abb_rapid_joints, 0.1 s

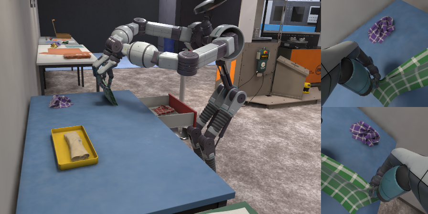R joints 126 33 -110 88 70 -64 61, 855 -122 977, -14 -9 -99, 99 0 -14, 0, tips 20 47 154, 29 64 155, 6 61 154. L joints 104 33 -77 87 56 -79 54, 859 91 975, -15 1 -99, -99 0 15, 0, tips 21 -52 152, 32 -66 154, 5 -65 153. Torso joints 453. Base. Camera 1183 1774 1433, -36 -87 -33, -93 37 4
T_ROB_R: MoveAbsJ [125.8,32.9,-110.0,88.4,70.3,-64.1,61.0], vmax, fine, tool0;
T_ROB_R: g_MoveTo 0.0;
T_ROB_R: Set_thumb [20.4,46.6,154.1];
T_ROB_R: Set_index [28.8,63.8,155.2];
T_ROB_R: Set_middle [6.0,60.9,153.8];
T_ROB_L: MoveAbsJ [103.5,32.5,-76.8,87.0,56.3,-78.9,53.6], vmax, fine, tool0;
T_ROB_L: g_MoveTo 0.0;
T_ROB_L: Set_thumb [21.5,-51.5,151.6];
T_ROB_L: Set_index [31.8,-66.2,153.6];
T_ROB_L: Set_middle [5.0,-65.4,152.9];
Set_torso [453.3];
Set_base [0.0,0.0,0.0];

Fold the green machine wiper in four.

T_ROB_R: MoveAbsJ [126.2,32.9,-109.7,88.3,67.9,-63.4,62.0], vmax, fine, tool0;
T_ROB_R: Set_thumb [25.1,82.1,139.0];
T_ROB_R: Set_index [28.6,39.1,144.5];
T_ROB_R: Set_middle [6.8,52.6,149.3];
T_ROB_L: MoveAbsJ [103.9,32.3,-76.5,86.6,54.4,-77.6,53.7], vmax, fine, tool0;
T_ROB_L: Set_thumb [24.7,-76.4,140.3];
T_ROB_L: Set_index [29.2,-48.9,145.8];
T_ROB_L: Set_middle [6.3,-58.2,149.4];
Set_base [-0.1,0.0,0.0];
